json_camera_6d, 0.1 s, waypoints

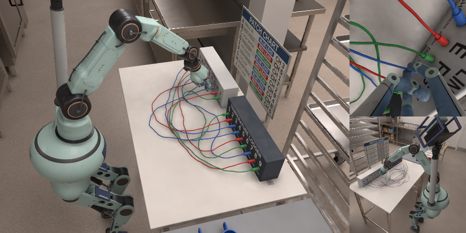R 160 -144 1591, 41 59 70, 88 -46 -13, 15, tips 0 28 100, 9 3 147, -8 3 147. Base. Camera 1037, 0 -73 -68
{"arm": {"position": [0.160, -0.144, 1.591], "rotation": [-0.243, -0.665, 0.706, 0.880, -0.457, -0.127], "gripper": 0.015, "thumb": [0.000, 0.028, 0.100], "index": [0.009, 0.003, 0.147], "middle": [-0.008, 0.003, 0.147]}, "base": [0.000, 0.000, 0.000]}

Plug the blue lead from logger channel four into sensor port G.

{"arm": {"position": [0.169, -0.147, 1.592], "rotation": [-0.251, -0.664, 0.704, 0.878, -0.462, -0.124], "gripper": 0.014, "thumb": [0.000, 0.028, 0.100], "index": [-0.007, 0.003, 0.140], "middle": [0.009, 0.003, 0.139]}, "base": [0.000, 0.000, 0.001]}
